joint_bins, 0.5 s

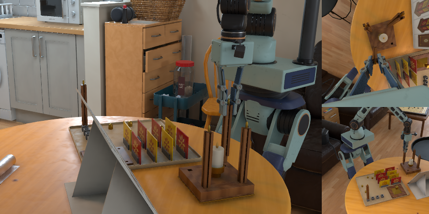R joints -30 30 -1 100 1 49 -40, 467 239 207, 0 0 -100, 93 -38 0, 17. Torso joints 382. Base. Camera 1332 952 535, -63 -72 -29, -76 65 2

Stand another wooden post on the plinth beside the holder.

128 131 128 129 128 125 128 1 128 128 128 128
